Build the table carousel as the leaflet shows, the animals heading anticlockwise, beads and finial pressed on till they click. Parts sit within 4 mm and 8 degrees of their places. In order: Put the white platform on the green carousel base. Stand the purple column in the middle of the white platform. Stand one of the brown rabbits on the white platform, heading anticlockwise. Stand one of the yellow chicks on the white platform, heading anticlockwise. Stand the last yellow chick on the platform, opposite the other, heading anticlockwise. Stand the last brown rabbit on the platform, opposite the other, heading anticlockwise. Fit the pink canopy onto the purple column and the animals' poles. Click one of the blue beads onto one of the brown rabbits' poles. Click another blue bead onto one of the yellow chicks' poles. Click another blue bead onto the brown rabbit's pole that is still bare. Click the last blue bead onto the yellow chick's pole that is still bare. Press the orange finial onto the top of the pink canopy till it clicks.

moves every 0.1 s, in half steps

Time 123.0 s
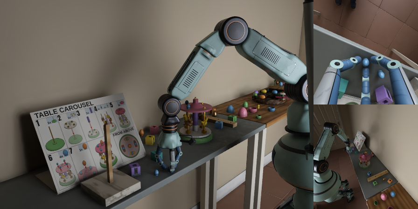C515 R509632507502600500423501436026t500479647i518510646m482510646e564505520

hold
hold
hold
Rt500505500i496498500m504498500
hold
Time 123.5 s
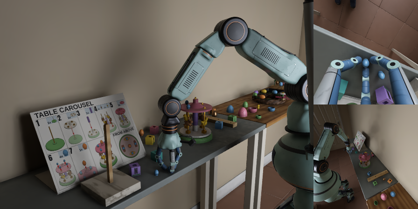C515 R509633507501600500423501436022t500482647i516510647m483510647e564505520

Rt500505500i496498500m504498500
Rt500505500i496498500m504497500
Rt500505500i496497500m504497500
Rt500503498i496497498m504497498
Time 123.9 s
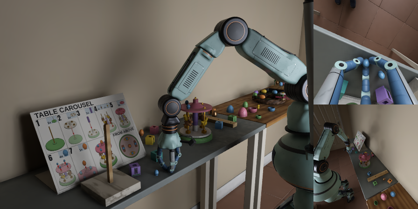C515 R509632507501600500423501436016t500485648i514508647m486508647e564505520

Rt500509495i489493493m511494493
Rt500514492i482490488m518490488
Rt500515492i482490488m518490488
Rm517490489
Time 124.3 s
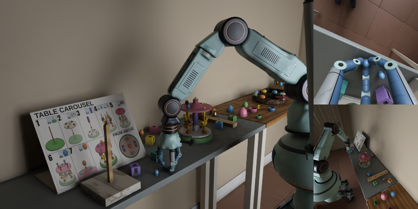C515 R509633507501600500423501436013t500486646i513507646m488508646e564505520

Ri482491489
hold
hold
R500480500
R503460503
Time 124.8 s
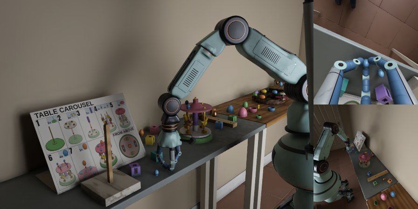C515 R509631507501600500423501436013t500486646i513507646m488508646e565504520

R511448522
R523446545
R536446568
R549450583
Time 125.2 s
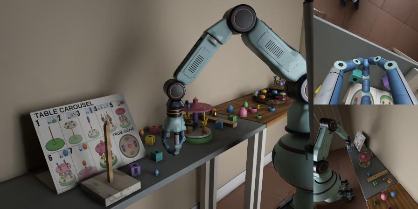C515 R515618518501600500423501436013t500486646i513507646m488508646e573494526

R557450589502502499500
R559450588
R559450588
R557448589
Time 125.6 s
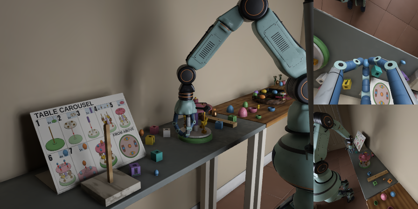C515 R527608535501600500423501437013t500486646i513507646m488508646e586483534

R557446589
R558444591
R556444591
R552444591499502498500
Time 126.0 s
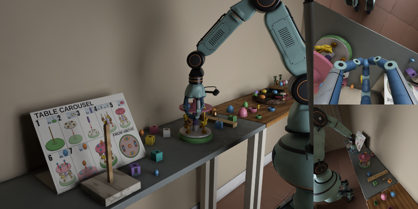C515 R539596555501600500423500437013t500486646i513507646m488508646e601475540

R548444594
R546448594501502497500
R543450598
R538452601i481492489m516489490
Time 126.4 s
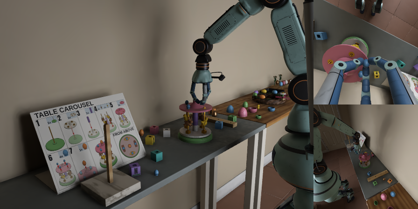C515 R551583578501600499422500438013t500486646i513507646m488508646e611472542

R532460607502502499500
R525472612
R515496602
R505520582
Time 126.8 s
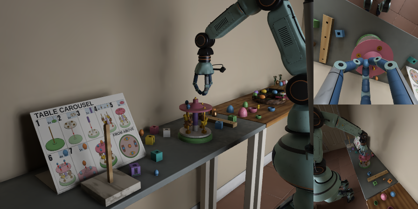C515 R555579598501600499421500438013t500486646i513507646m487507646e611473548

R499532551
R498534521
R499522504
hold
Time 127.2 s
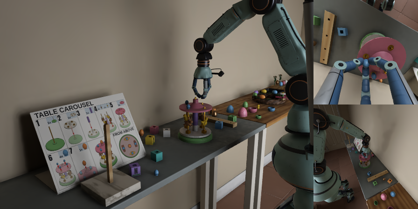C515 R555585605502600499421501438013t500486646i513507646m487507646e607476554

hold
hold
hold
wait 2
R500516500
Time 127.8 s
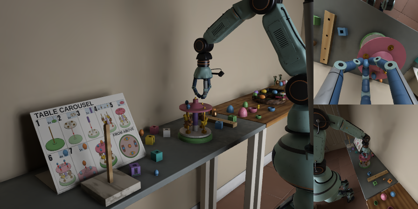C515 R555586605501600499421501438013t500486646i513507646m487507646e607476554

R500530500
R500530500
R500522500
hold
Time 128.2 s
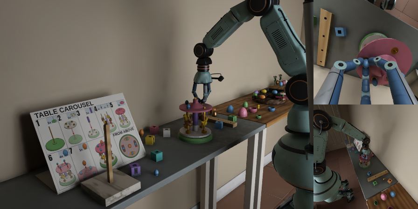C515 R555591604501600499421501438013t500486646i513507646m487507646e605478556

R500502500
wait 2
Rt500522487i473486480m526484480
Rt500529479i465481468m535480468
Rt500530479i464480468m535479468
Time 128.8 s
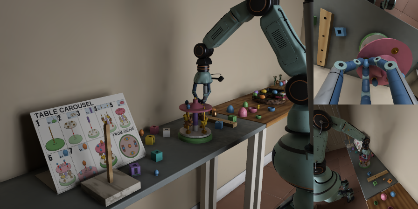C515 R555591604501600499421501438011t500487645i512507645m488507646e605478556

R500502500
R500508500t500528480i465480468
R500516500m535479468
R500518500
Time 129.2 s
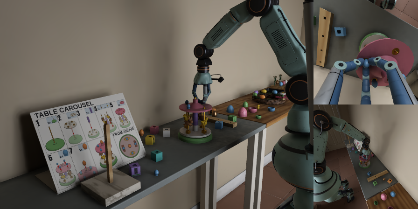C515 R555592605501600499421501438011t500488645i512508645m488508645e604478556

R502524499
R500528500
R500530500
R499528498
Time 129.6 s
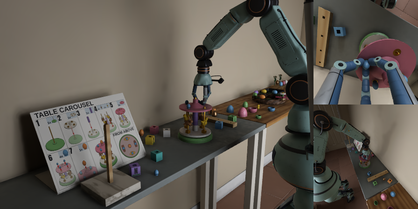C515 R555593605501600500421500438011t500488645i511508644m487507645e604479557

hold
R500528500
Ri467482471m534480470
R502520499t500525483i469483474m533481473
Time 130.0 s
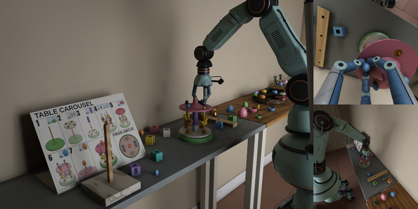C515 R555594604500600500421500438008t500489644i511505643m488507644e603479557

R502512499t500521487i473486480m528484479
R500502500t500518490i476488484m525485483
R500500500t500516491i478490486m522487485
Rt500515492i480491487m521487487
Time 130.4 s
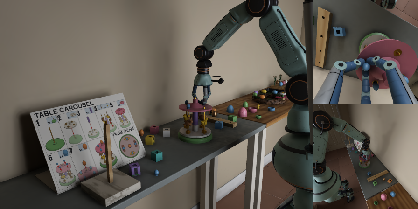C515 R555594604501600499421500439009t500489644i511504644m488507644e604479557

Rt500514492i481492488m519488487
Rt500514493i482492489m519489489
Rt500511495i485494492m515491492
Rt500504498i494498497m506496497
Rt500499500i501500500m499500500
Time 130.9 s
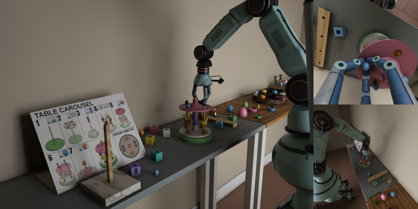C515 R555594604501600499421501438010t500488645i512504645m488507645e604479557

Rt500497500i502501500m498501500
Rt500496500i503502500m497502500
hold
Rt500498500
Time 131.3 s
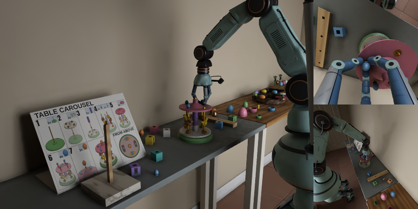C515 R555594604501600499421501438016t500484645i514505644m486509644e604479557

Rm498501501
Rt500499500i502501501m498501501
Rm497501501
R500500500
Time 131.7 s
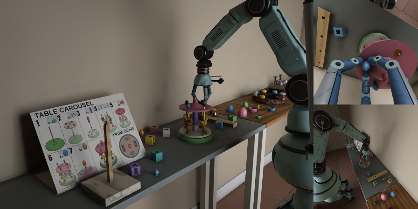C515 R555594604501600499421501438017t500483645i514506644m485509644e604479557

R500490500i503502501m497502501
R498476501
R498468501t500499500m499500500
R500470500t500497501i501502501m500500501
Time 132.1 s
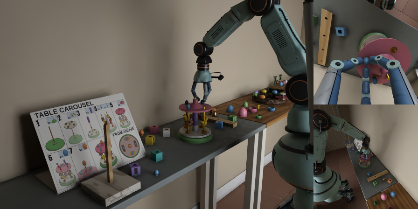C515 R555589604501600499421501438021t500482645i517507645m483510645e605478555

R500480500i501503501m499500501
Rt500497501
Rt500498501
hold
Rt500504501i497499501m503498501
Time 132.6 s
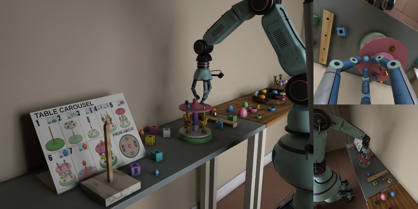C515 R555587604501600499421501438025t500479647i518510646m482510646e606477554

Rt500505500
Rt500505500i496498500m504498500
Rt500506500i495497500m505497500
Rt500505500i495497500m505497500
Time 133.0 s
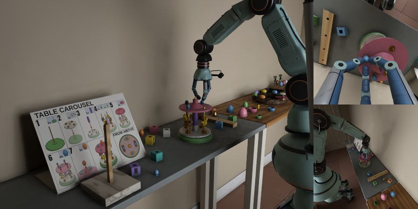C515 R555587604501600499421501438015t500485647i514508647m486508647e606477554

Rt500505500i495497500m505497500
Rt500505500i495497500m505497500
Rt500505500i495497500m505497500
Rt500505500i495497500m506497500
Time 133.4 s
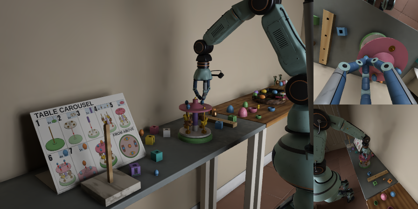C515 R555587604501600499421501438001t500492647i508505647m492504648e606477554

Rt500504498i495497497m505497497
Rt500509495i489493493m511493493
Rt500506497i494496496m507496496
Rt500505498
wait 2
R500508500
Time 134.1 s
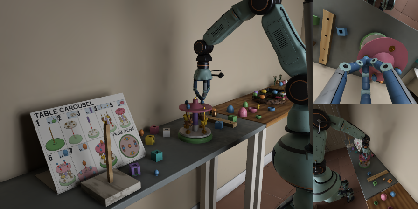C515 R555587604501600499421501438000t500493647i507504647m494504647e606477554

R500514500
R500516500
R500520500t500508497i491495496m509495495
R500524500
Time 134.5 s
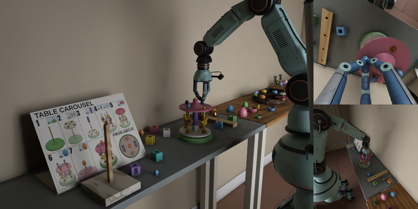C515 R555589605501600500421500438000t500493647i507504647m494503647e605477555

R500528500
R502530499i491495495
hold
hold
R500532500
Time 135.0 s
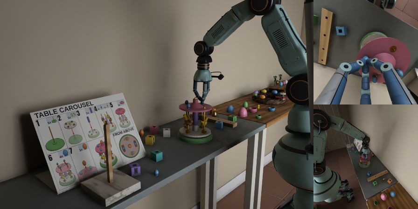C515 R555589605500600500421500438000t500493648i507504647m494503647e605477555

R500534500
hold
hold
R502514499t500505496i493496496m507496496
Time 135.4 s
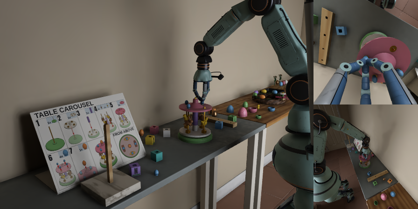C515 R555589605501600500421500438000t500493647i507504647m494503647e605477555

R501494497t500497498i501500498m499501498
R499470498t500488500i509505500m490506500
R495450491t500486500i513507500m487507500
R482456462499502504500
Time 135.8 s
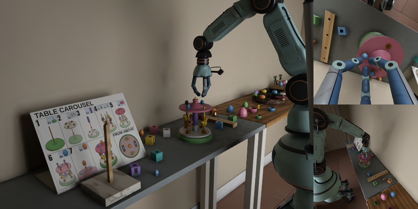C515 R554582603501600500421500439020t500481647i515509646m484509646e607476553

R466474433498504507500i506503501
R454498414498504507500
R449520403498502507500
R450532400496504508500
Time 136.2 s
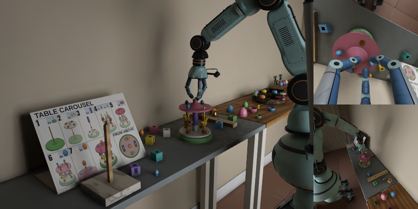C515 R545582586496600499420496440028t500478646i519511647m481511646e609473546

R452540400496504508500
R452544402496504508500
R450546402497504509500
R451546404497504509500
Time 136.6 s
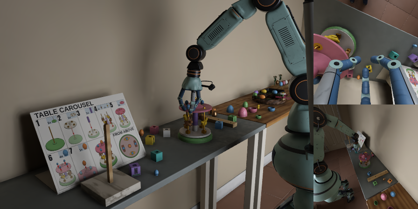C515 R534591565491600498418491443028t500478646i519511647m481511646e604474542

R452548402497504509500
R450548402497504509500
R454548406496502508500
R453550404496502508500
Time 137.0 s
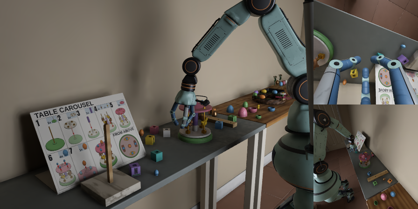C515 R523602541484599497417485446028t500478646i519511647m481511646e595478538

R451550404497504509500
R450550402497504509500
R451546404497504509500
R452546406497504509500
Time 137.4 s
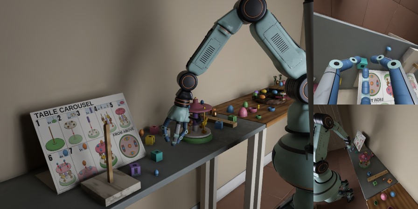C515 R512613520478597496417479448028t500478646i519511647m481511646e583485530

R452546406496504508500
R457542415496502508500
R463536423498502507500
R474524443497502505500
